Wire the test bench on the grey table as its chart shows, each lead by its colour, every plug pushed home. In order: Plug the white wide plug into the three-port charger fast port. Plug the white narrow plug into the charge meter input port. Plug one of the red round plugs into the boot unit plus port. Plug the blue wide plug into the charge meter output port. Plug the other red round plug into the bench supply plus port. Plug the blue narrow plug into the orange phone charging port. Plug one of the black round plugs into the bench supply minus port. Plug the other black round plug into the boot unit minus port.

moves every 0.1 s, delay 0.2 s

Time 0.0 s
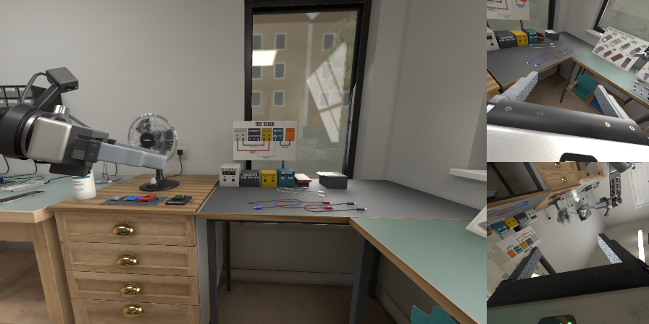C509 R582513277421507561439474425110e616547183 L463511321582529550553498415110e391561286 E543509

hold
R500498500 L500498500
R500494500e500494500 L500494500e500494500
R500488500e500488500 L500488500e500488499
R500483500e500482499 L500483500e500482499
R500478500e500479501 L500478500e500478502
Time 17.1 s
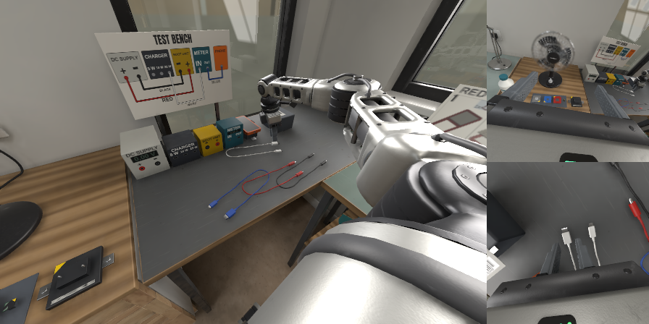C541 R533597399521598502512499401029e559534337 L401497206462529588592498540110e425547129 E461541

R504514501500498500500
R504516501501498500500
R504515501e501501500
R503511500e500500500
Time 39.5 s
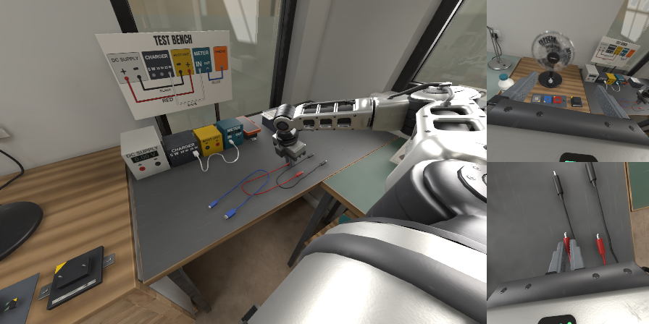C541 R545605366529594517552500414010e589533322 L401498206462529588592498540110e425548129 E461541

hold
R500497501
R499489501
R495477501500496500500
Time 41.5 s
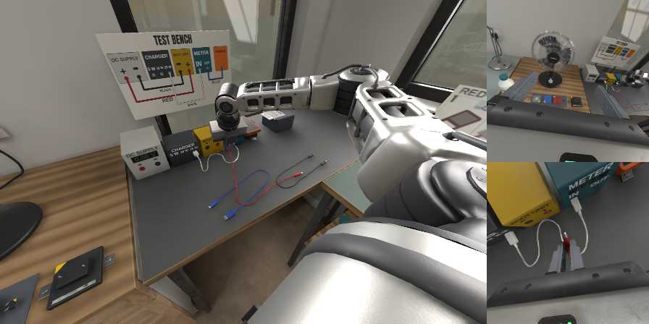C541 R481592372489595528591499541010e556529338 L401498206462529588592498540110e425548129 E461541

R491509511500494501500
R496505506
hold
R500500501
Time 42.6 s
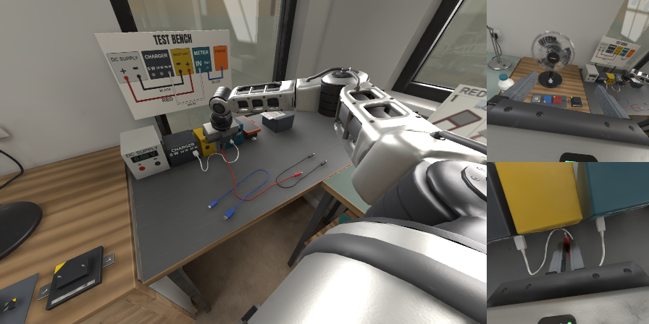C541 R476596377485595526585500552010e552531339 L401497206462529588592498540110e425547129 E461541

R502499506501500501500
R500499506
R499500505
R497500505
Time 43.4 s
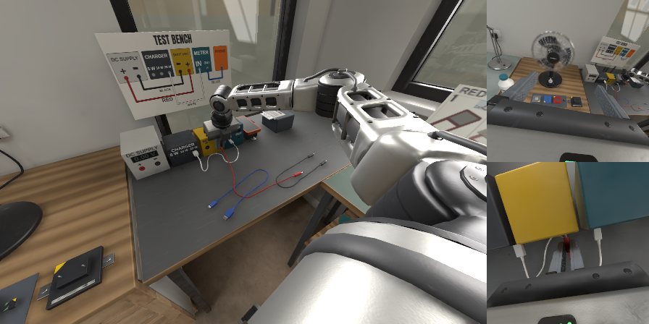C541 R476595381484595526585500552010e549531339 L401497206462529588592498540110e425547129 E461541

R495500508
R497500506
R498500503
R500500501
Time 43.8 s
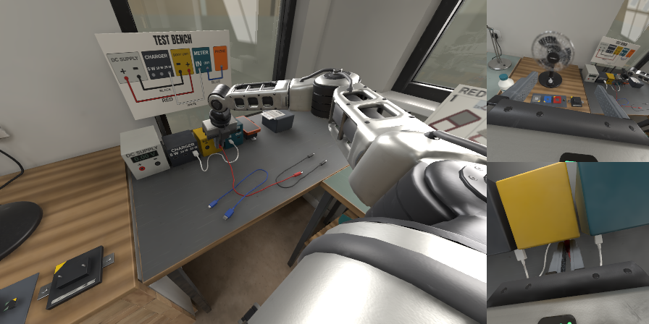C541 R475595382485595526585499552010e548531339 L401497206462529588592498540110e425547129 E461541

R501500498
hold
hold
hold
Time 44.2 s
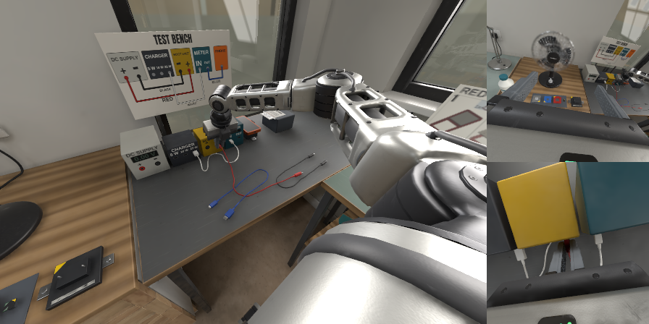C541 R475595382484595528585499552010e550531339 L401497206462529588592498540110e425547129 E461541

R501499498500500500513
hold
hold
hold
R500497499
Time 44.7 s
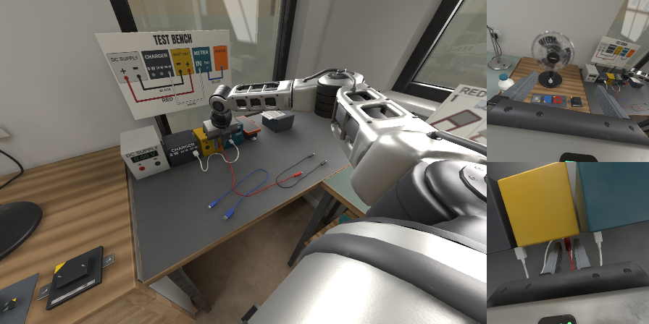C541 R475595382484595528585499552023e550531339 L401497206462529588592498540110e425547129 E461541

R502491497
R503483494500498500500
R505476490499496500500
R506478483499490500506
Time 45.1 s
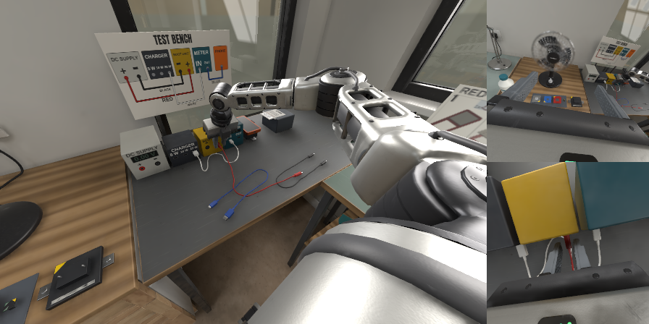C541 R476591380483595528585499553023e552530339 L401497206463529588592498540110e425547129 E461541

R506488476500481499500e519494496
R506498470500473499500e521497495
R507501465499470499500e523500494
R508502463499469499500e521503494
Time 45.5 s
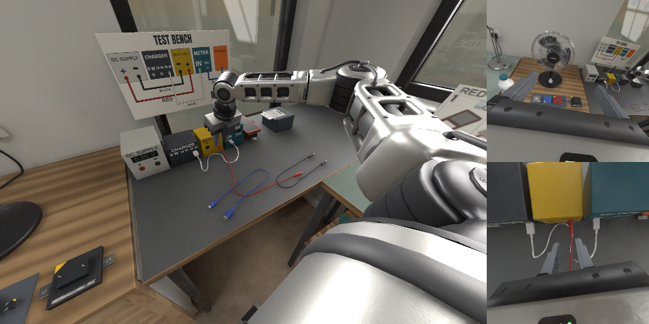C541 R479586371478595522568499573029e560528337 L401498206462529588592498540110e425548129 E461541

R508501462499469499500e519502494
R509502462499469499500
R509502462499469500500
R509502462499468499500
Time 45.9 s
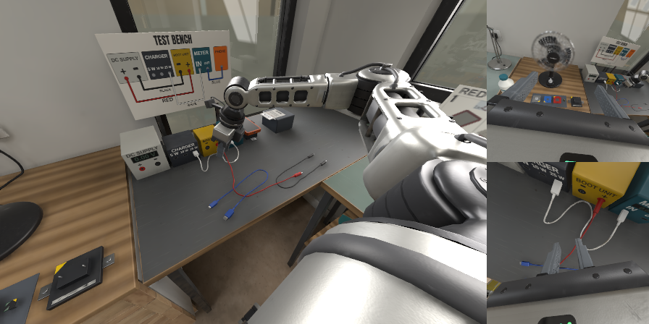C541 R482587355472595510529499596029e568529334 L401498206463529588592498540110e425548129 E461541

R509501463499468499500
R510501463500469499500
R510501462500469499500
R510501462500469499500
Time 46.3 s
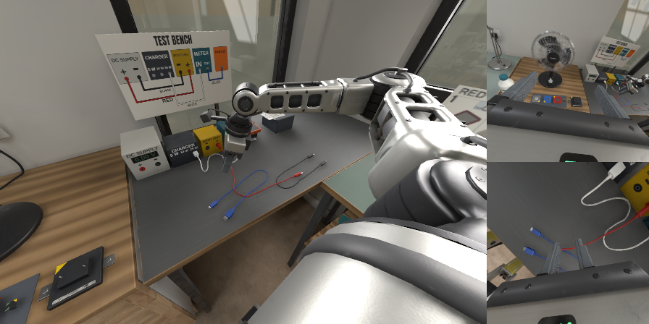C541 R486587338471596496482499598029e574530332 L401498206462529588592498540110e425548129 E461541

R510502463500469499500
R510504465500469499500e500498499
R508509469499469499500
R504514477500473499500
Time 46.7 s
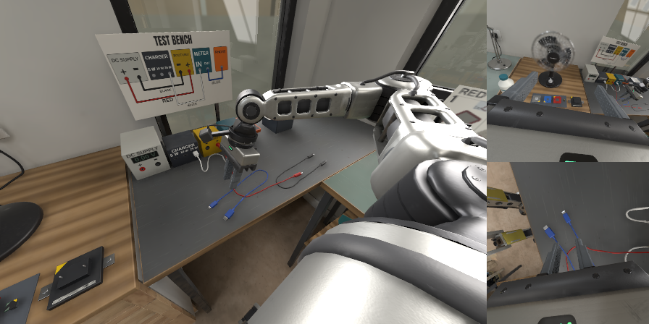C541 R491588322478596484440499580029e575530331 L401498206463529588592499540110e425548129 E461541

R501520485500480500500
R499519491500488500500
R498513496500495500500
R499506499
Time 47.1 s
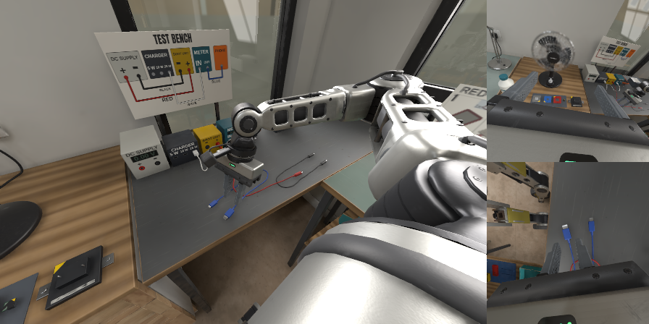C541 R492594315484596478419500558029e572531333 L401497206462529588592498540110e425547129 E461541

R500502500
hold
hold
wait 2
R499502500
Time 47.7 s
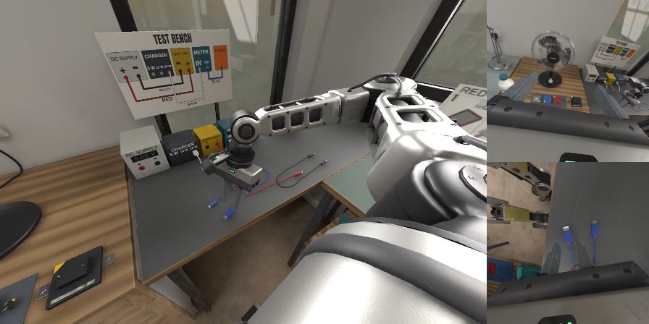C541 R492596315484596478418500557029e571532333 L401497206462529588592498540110e425547129 E461541

R499505499
R498509497499501500500
R497513496
R497516496
R497515496
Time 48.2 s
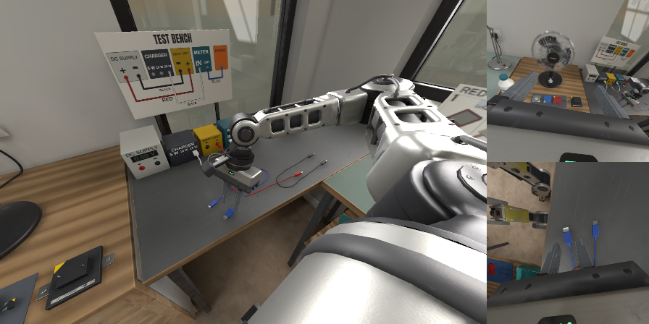C541 R491599314484596477418500558029e570533334 L401497206462529588592498540110e425547129 E461541

R497511497
R498506498
hold
hold
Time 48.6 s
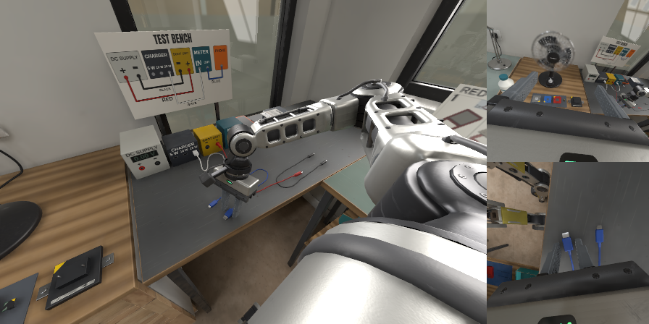C541 R490605312484596477419500558029e568535335 L401497206462529588592498540110e425547129 E461541

R500500500500500500471
hold
hold
hold
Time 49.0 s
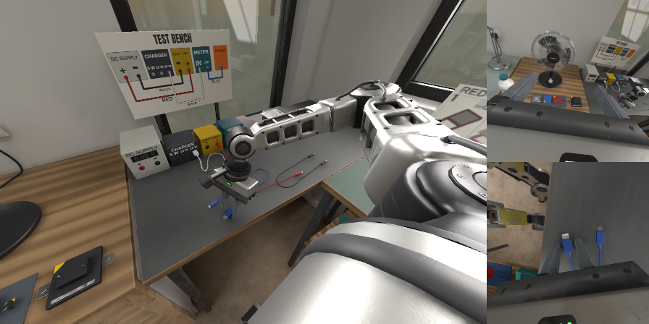C541 R490605312484596477419500558016e568535335 L401497206462529588592498540110e425547129 E461541

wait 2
R500495500
R500487500500501500500
R501476504500504500500
R502470511500509500500e510488497
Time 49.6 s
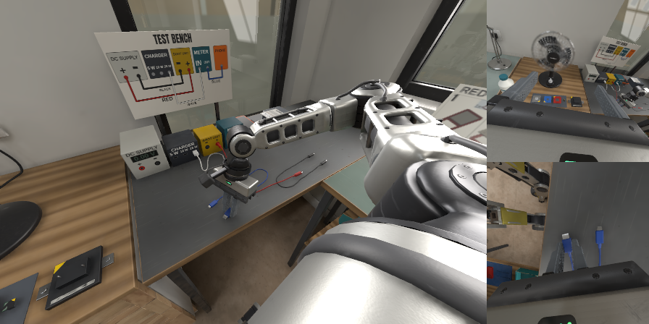C541 R490602312484596477419500558016e568534334 L401497206462529588592498540110e425547129 E461541

R503472521500517500500e513489494
R504480531500524500500e516492492
R505490537500528500500
R505497540500529500500
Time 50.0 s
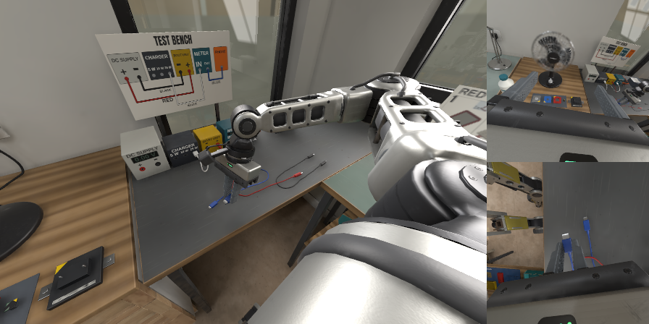C541 R491592321479596482435500576016e574531332 L401498206462529588592498540110e425548129 E461541

R505500541500529500500
R506500541500529500500
R507500541501529500500
R507500541501529500500
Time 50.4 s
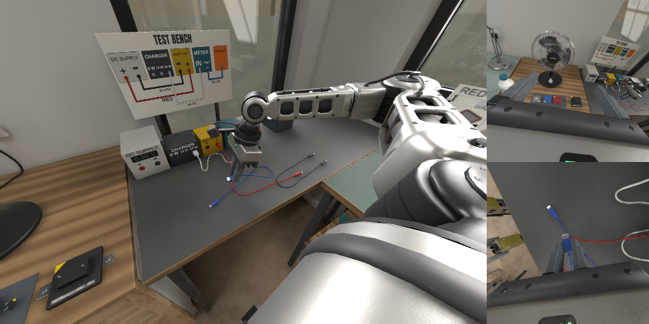C541 R493591338473596492473501596016e578531330 L401497206463529588592498540110e425547129 E461541

R507501541500529500500
R507500541500529500500
R507500540501529500500e497496501
R507500540501530500500
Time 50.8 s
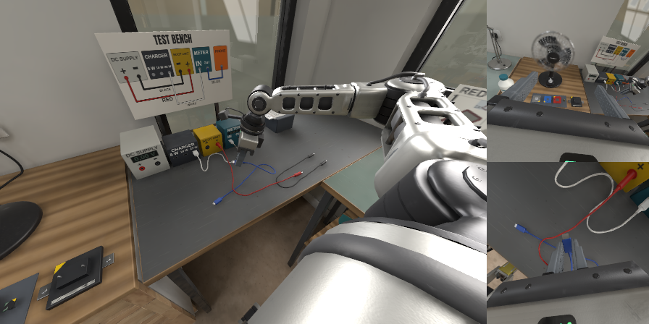C541 R496591356472596504516501599016e579531329 L401497206462529588592498540110e425547129 E461541

R507500541501529500500
R508501540500529500500
R508501540501529500500
R505502538501529500500
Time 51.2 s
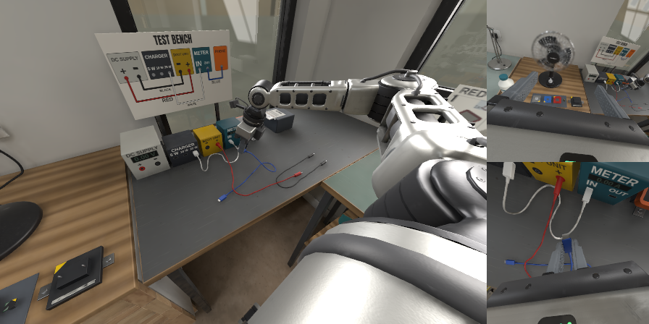C541 R499591373477596516556500583016e576530331 L401497206462529588592498540110e425548129 E461541

R501506533501525500500
R497510528501520500500
R495511520501513500500
R494508513500506500500
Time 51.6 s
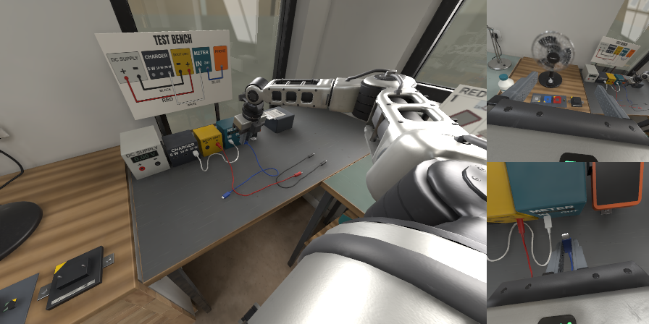C541 R500594388484596524583500556016e568531335 L401497206462529588592498540110e425548129 E461541

R496505506
hold
hold
hold
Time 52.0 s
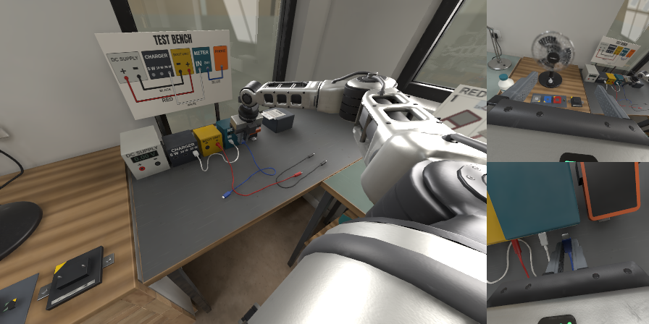C541 R498596391486596524586500552016e564532336 L401497206462529588592498540110e425548129 E461541

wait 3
R500499501501500501500
R499499503
R499499504
R499500505
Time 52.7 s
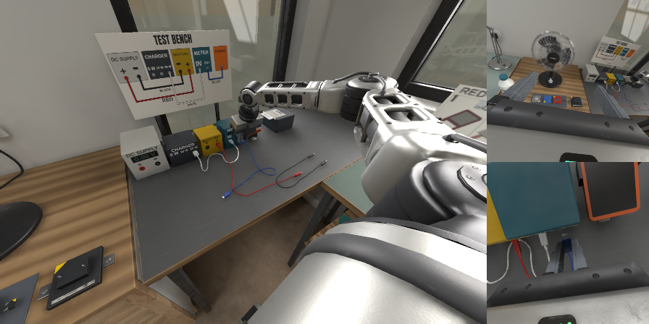C541 R498596392485595525585500552016e564532336 L401497206462529588592498540110e425548129 E461541

R499500504501501500500e496497501
R498500504 Le498501501
R496499505
R495500507
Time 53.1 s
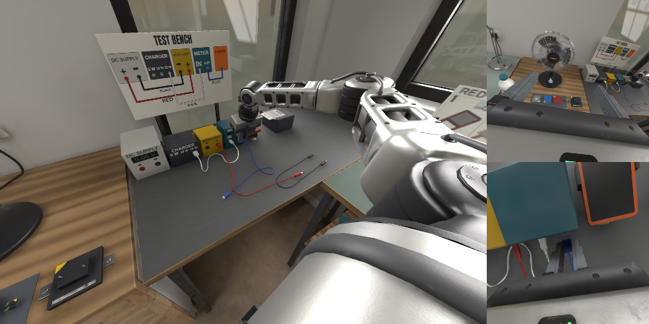C541 R497596394485595526586500551016e563532336 L401498206463529588592498540110e425548129 E461541

R494498509
R494498510
R494499510
hold
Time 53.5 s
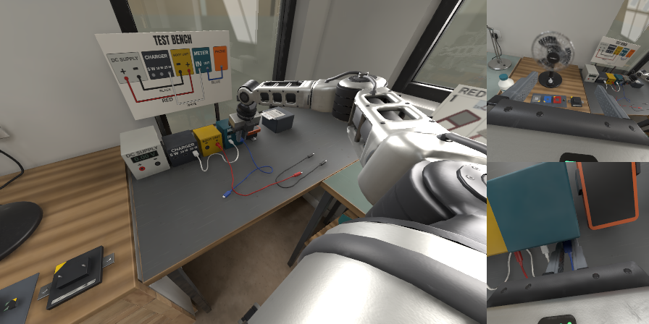C541 R496596396486596525586499551016e559532338 L401497206462529588592498540110e424548129 E461541

R497499505
R498499504
R499499502
R500499500
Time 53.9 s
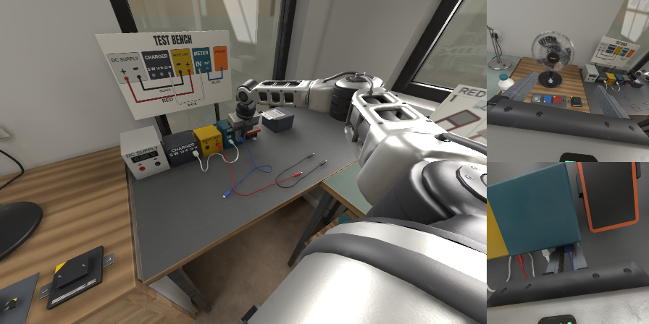C541 R496596396486596525586499551016e559532338 L401498206462529588592498540110e424548129 E461541

R500499499
hold
hold
R500498499500499500513
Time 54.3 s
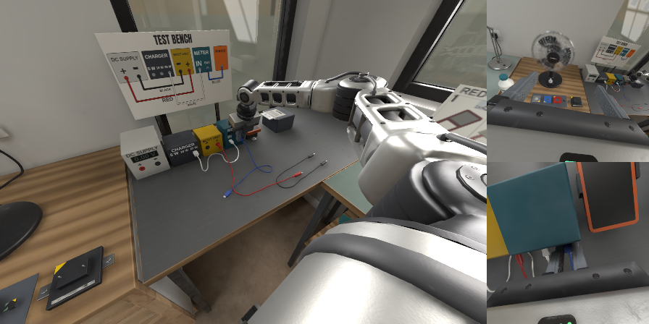C541 R496596396485595526586499551016e561532337 L401497206462529588592498540110e424548129 E461541

hold
R500499500
hold
R500500500
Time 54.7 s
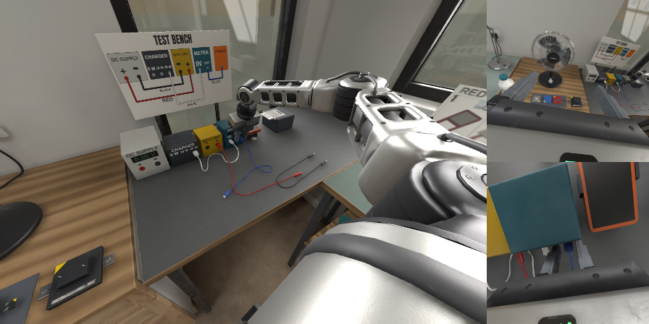C541 R496595396485595526586499552029e561532337 L401498206462529588592498540110e424548129 E461541

R501495498
R502489497500501500500
R505480493500502500500e509491497
R509475489500504500494e513488496
